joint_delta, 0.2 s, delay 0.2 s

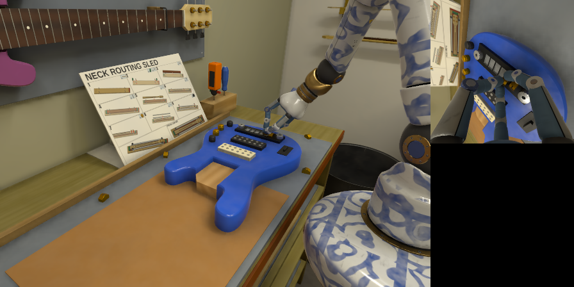R joints 38 25 -12 123 75 39 73, 461 -246 89, 59 15 -79, -81 13 -58, 9, tips 0 -7 143, 15 3 147, -16 4 147. Torso joints 592. Base. Camera 139 558 459, 49 -75 -45, -83 -56 3

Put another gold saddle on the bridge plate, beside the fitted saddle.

R482501484484443497557491t500500500i486498494m513497494
